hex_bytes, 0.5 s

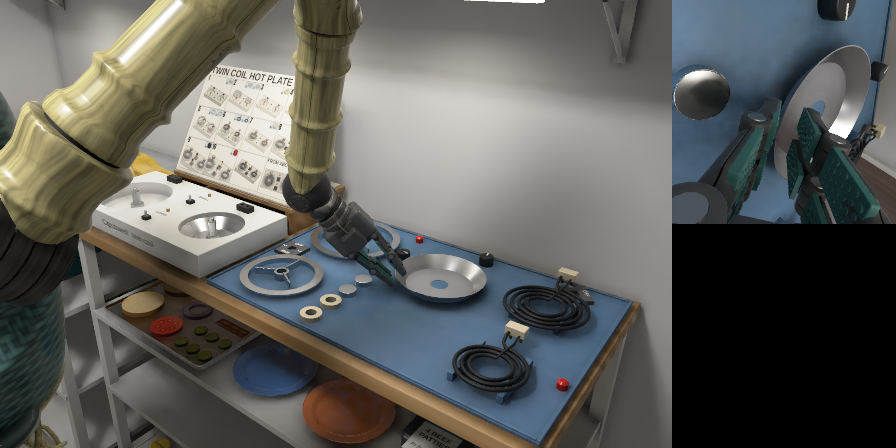R 105 533 983, 68 73 7, 73 -68 7, 18. Base. Camera 1444, 0 41 91, 100 0 0

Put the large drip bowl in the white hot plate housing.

8018028C2800800800D6D800800800
